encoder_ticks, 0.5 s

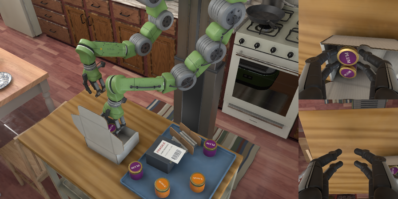R joints 16 -26 68 72 117 151 11, 426 -299 123, 0 0 -100, 0 100 0, 30, tips 18 -23 146, 18 23 146, -18 23 147, -18 -23 147. L joints -33 18 18 70 144 114 89, 532 -103 66, 18 -15 -97, -4 99 -16, 51, tips 19 33 146, 18 -34 147, -18 -31 146, -18 31 146. Torso joints 829. Base. Camera 1086 593 1004, -58 -47 -67, -60 80 -4
2233,1748,2824,2871,3380,3768,2171,30,18,-23,146,18,23,146,-18,23,147,-18,-23,147,1672,2249,2257,2848,3686,3341,3063,51,19,33,146,18,-34,147,-18,-31,146,-18,31,146,829,0,0,2048

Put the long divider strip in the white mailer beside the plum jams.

2232,1748,2824,2871,3380,3769,2171,30,18,-23,146,18,23,146,-18,23,146,-18,-23,146,1725,2146,2386,2930,3528,3619,3013,35,18,20,146,18,-31,147,-18,-18,146,-18,19,146,829,0,0,2048
